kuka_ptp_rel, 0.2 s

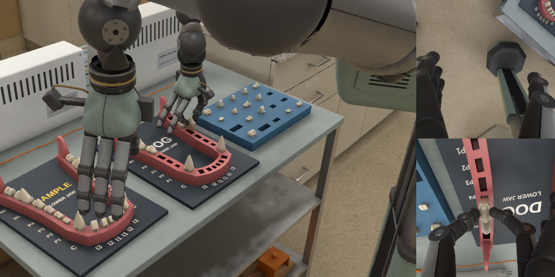R joints 52 59 -79 89 -67 -19 62, 457 -389 88, -1 -2 -100, 61 79 -2, 12, tips 0 -17 145, 23 93 137, 0 13 147, -23 93 137. L joints 133 60 -128 126 -78 17 -119, 425 317 403, 0 0 -100, 0 -100 0, 126, tips 0 76 145, 23 -74 147, 0 -74 147, -23 -74 147. Torso joints 902. Base. Camera 203 929 882, 13 -83 -54, -98 -18 5

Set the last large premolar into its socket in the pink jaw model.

R: PTP_REL {A1 -0.28, A2 -0.26, A3 -0.15, A4 -0.36, A5 0.47, A6 -0.35, A7 -0.22}
R: GRIP(0.0)
